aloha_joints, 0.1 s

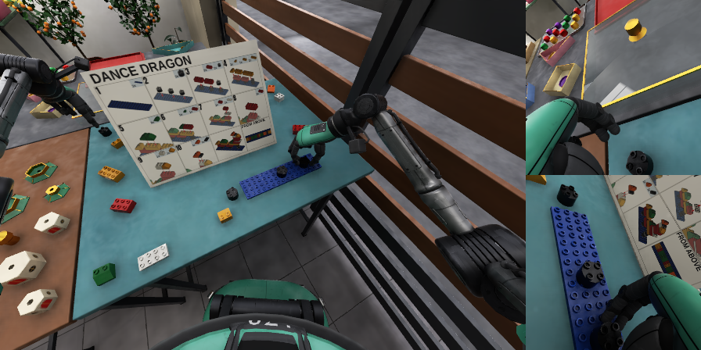R joints 45 31 -31 97 70 -84 -42, 514 -100 806, 0 0 -100, 21 98 0, 28, tips 16 22 124, 24 64 125, 6 64 125, -10 43 56, -22 42 51. L joints 66 50 -26 49 32 -68 33, 631 616 852, 1 -2 -100, -68 -73 1, 59, tips 15 -10 125, 23 -84 125, 6 -84 125, -10 -40 66, -21 -39 60. Torso joints 191. Base. Head 3 44. Camera 162 5 1225, 57 4 -82, 5 -100 -1
[1.148, 0.874, -0.454, 0.863, 0.559, -1.185, 0.569, 0.62, 0.015, -0.010, 0.125, 0.023, -0.084, 0.125, 0.006, -0.084, 0.125, -0.010, -0.040, 0.066, -0.021, -0.039, 0.060, 0.791, 0.536, -0.540, 1.701, 1.217, -1.460, -0.732, 0.29, 0.016, 0.022, 0.124, 0.024, 0.064, 0.125, 0.006, 0.064, 0.125, -0.010, 0.043, 0.056, -0.022, 0.042, 0.051, 0.191, 0.000, 0.000, 0.000, 0.052, 0.768]

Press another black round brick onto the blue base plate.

[1.137, 0.870, -0.453, 0.857, 0.556, -1.169, 0.574, 0.62, 0.015, -0.010, 0.124, 0.023, -0.084, 0.125, 0.006, -0.084, 0.125, -0.010, -0.040, 0.065, -0.021, -0.039, 0.059, 0.825, 0.536, -0.527, 1.719, 1.221, -1.491, -0.678, 0.32, 0.016, 0.020, 0.124, 0.024, 0.067, 0.125, 0.006, 0.066, 0.125, -0.010, 0.043, 0.056, -0.021, 0.041, 0.051, 0.191, 0.000, 0.000, 0.000, 0.052, 0.767]
